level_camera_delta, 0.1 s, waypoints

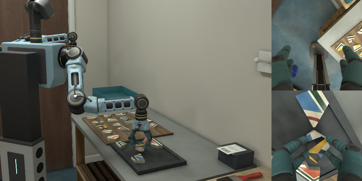R 33 579 1373, 0 100 0, -98 0 22, 40, tips 19 -28 131, 19 28 131, -19 25 131, -19 -25 131. L -433 308 2073, 0 100 0, 94 0 -34, 112, tips 19 66 131, 19 -66 131, -19 -66 131, -19 66 131. Base. Camera 636, 0 22 98, 100 -2 0

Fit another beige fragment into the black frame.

R498501496499500500486t500510498i500484496m500485496r500516495 L500501500500500500500 B500500500
